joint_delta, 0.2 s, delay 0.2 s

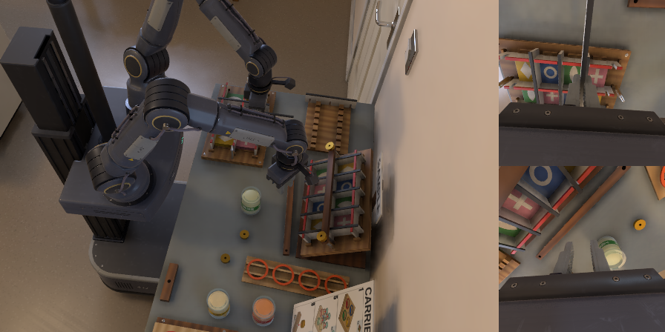R joints -26 38 -22 84 -7 63 52, 522 -150 131, 0 0 -100, -64 -76 0, 26. L joints -27 27 -8 105 -19 57 28, 424 103 129, 0 1 -100, -6 -100 -1, 5. Torso joints 467. Base. Camera 482 -830 1245, -5 55 -83, 99 11 1

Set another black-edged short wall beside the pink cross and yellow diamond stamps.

L395476526611501456643495 B500500500
